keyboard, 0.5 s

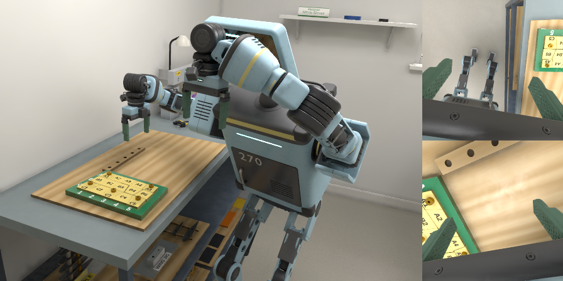R -270 508 1307, 1 100 -1, 50 0 87, 110. L -2 288 878, 0 100 -1, -80 0 60, 110. Base. Camera 1513, 2 37 93, 100 -6 0

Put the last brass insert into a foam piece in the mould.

R> a1 w2
